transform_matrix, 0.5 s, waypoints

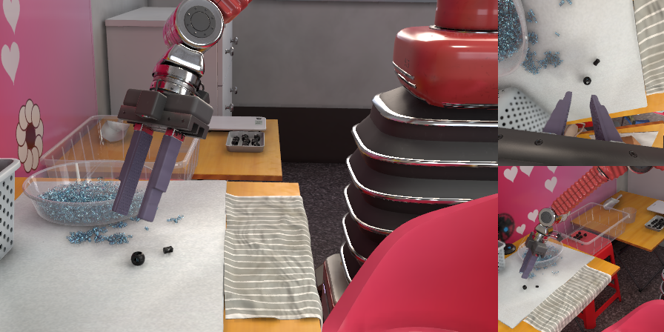R 647 605 183, 26 46 -85, -85 52 2, 36. Camera 474 1390 504, 2 -95 -31, -100 -2 1
matrix: -0.453 -0.854 0.257 0.647 -0.719 0.520 0.462 0.605 -0.528 0.024 -0.849 0.183; gripper: 0.036

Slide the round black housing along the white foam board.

matrix: -0.383 -0.883 0.273 0.666 -0.719 0.470 0.512 0.620 -0.581 0.000 -0.814 0.170
